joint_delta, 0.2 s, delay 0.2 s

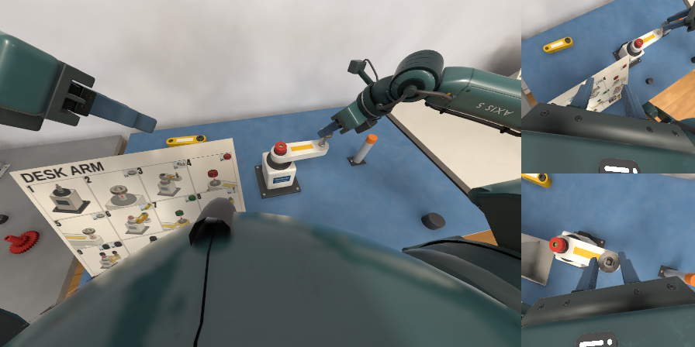R joints 78 80 -77 127 -100 62 19, 436 -274 208, 45 26 -86, 49 -87 -1, 36. L joints 121 60 -81 137 -75 75 41, 336 120 380, 42 -39 -82, -68 -74 0, 50. Torso joints 371. Base. Head -12 54. Camera 101 -15 528, 57 -12 -81, -20 -98 0

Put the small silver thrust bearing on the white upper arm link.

R455497476496448450509493
